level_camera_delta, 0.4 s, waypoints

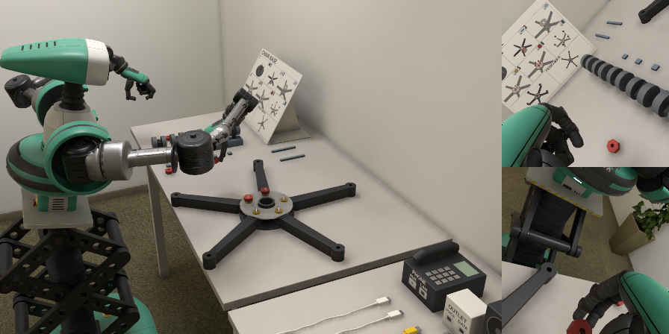R -141 814 1633, -1 100 1, -99 -1 10, 21, tips 15 28 124, 24 63 125, 6 64 125, -10 43 56, -22 42 51. L -446 771 2059, 1 100 1, -99 1 -12, 21, tips 17 -22 107, 17 -72 108, 7 -44 75, -9 -40 66, -22 -39 60. Base. Camera 954, -1 46 89, 100 3 0

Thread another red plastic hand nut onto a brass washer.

R562501412498462500486t502521494i498490497m500490496r500499501l501499501 L500500500500500501500t499499500i500501500m500500499r500501500l500500499 B500500500
